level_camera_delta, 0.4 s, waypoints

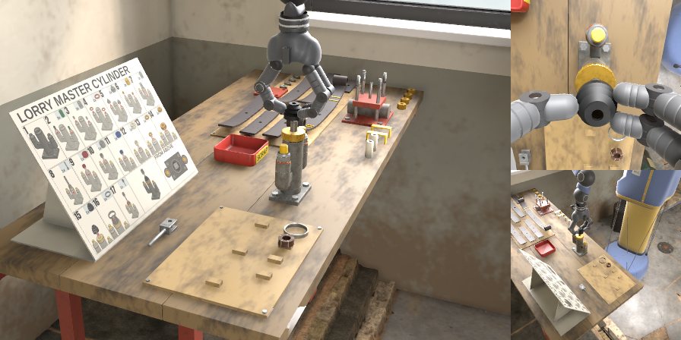R 89 442 1265, 4 100 4, 92 -2 -39, 30, tips 0 -27 159, 15 25 160, -15 25 160. Base. Camera 629, 1 41 91, 100 -2 0

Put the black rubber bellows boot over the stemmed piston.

R502503506500500500498t500501500i500499500m500498499 B500500500
